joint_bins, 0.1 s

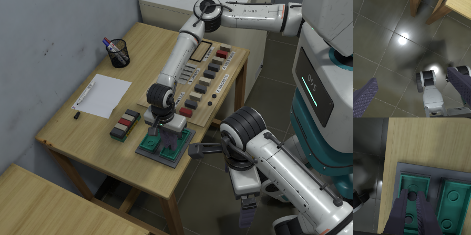R joints 95 21 -110 77 -81 74 -1, 529 -114 55, -1 0 -100, 82 -57 0, 17. L joints 127 49 -101 110 118 -98 61, 385 214 299, 0 0 -100, 0 -100 0, 128. Torso joints 304. Base. Camera 493 542 1036, 0 -62 -79, -99 13 -10

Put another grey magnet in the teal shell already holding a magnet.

128 128 128 128 128 128 128 28 128 128 128 128 128 128 128 255 128 128 128 128
